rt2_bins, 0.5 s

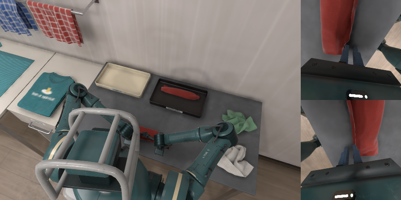R 335 -93 19, 21 -1 -98, 98 5 21, 14. L 332 83 18, 22 1 -98, -97 -6 -22, 14. Base. Camera -62 -192 1122, 52 21 -83, 33 -94 -3

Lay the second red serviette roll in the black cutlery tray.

0 125 127 149 129 149 128 164 124 128 149 128 149 128 165 128 128 128
